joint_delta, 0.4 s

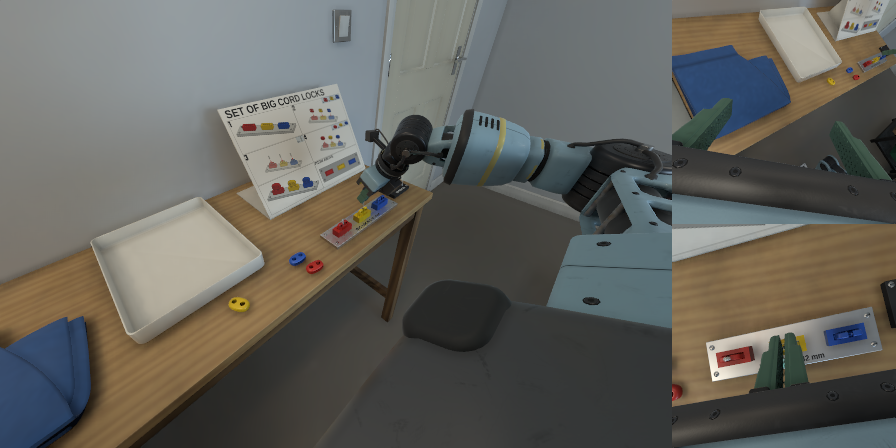R joints 88 86 -54 108 -105 64 24, 529 -500 860, 50 -1 -87, -1 -100 1, 4. L joints 82 62 2 118 -77 96 12, 455 322 1090, 48 -59 -65, -65 -74 19, 110. Torso joints 315. Base. Head -46 40. Camera 202 -61 1225, 53 -55 -64, -72 -70 0

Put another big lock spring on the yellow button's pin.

R492502495502495487503496
